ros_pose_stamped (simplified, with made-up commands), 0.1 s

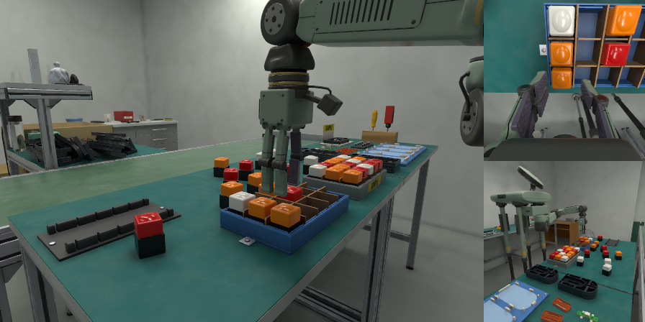R 493 313 113, 0 0 -100, 3 -100 0, 52. Base. Camera 246 697 241, 65 -73 -21, -74 -67 0
pose: {position: {x: 0.4930, y: 0.3126, z: 0.1134}, orientation: {x: 1.000, y: 0.014, z: 0.001, w: 0.001}}
gripper: {position: 0.0521}
base: {forward: 0.0000, left: 0.0000, turn_left: 0.000}

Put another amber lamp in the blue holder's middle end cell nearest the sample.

pose: {position: {x: 0.5314, y: 0.2904, z: 0.1294}, orientation: {x: 1.000, y: 0.031, z: 0.001, w: 0.001}}
base: {forward: 0.0001, left: 0.0001, turn_left: 0.000}
